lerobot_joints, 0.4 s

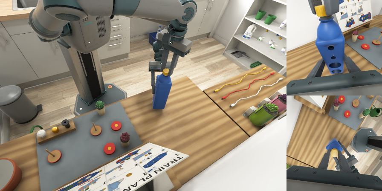R joints 124 11 -117 79 -53 80 151, 647 -30 1076, 0 0 -100, -100 8 0, 32. L joints 79 37 -90 120 -140 46 -130, 641 -23 917, 53 -63 -57, -76 -64 0, 69. Torso joints 633. Base. Camera 844 -518 1506, -34 54 -77, 79 60 7
{"right_j1.pos": 124.1, "right_j2.pos": 11.3, "right_j3.pos": -117.2, "right_j4.pos": 78.6, "right_j5.pos": -52.9, "right_j6.pos": 80.1, "right_j7.pos": 150.7, "right_grip.pos": 25, "left_j1.pos": 79.0, "left_j2.pos": 36.6, "left_j3.pos": -89.8, "left_j4.pos": 119.7, "left_j5.pos": -140.1, "left_j6.pos": 45.6, "left_j7.pos": -129.9, "left_grip.pos": 54, "t1.pos": 633.3, "forward.pos": 0.0, "left.pos": 0.0, "turn_left.pos": 0.0}

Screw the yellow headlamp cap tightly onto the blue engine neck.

{"right_j1.pos": 124.1, "right_j2.pos": 11.4, "right_j3.pos": -117.2, "right_j4.pos": 78.4, "right_j5.pos": -52.9, "right_j6.pos": 80.3, "right_j7.pos": 150.6, "right_grip.pos": 34, "left_j1.pos": 78.8, "left_j2.pos": 36.8, "left_j3.pos": -89.6, "left_j4.pos": 119.7, "left_j5.pos": -140.5, "left_j6.pos": 45.4, "left_j7.pos": -129.7, "left_grip.pos": 47, "t1.pos": 633.3, "forward.pos": 0.0, "left.pos": 0.0, "turn_left.pos": 0.0}
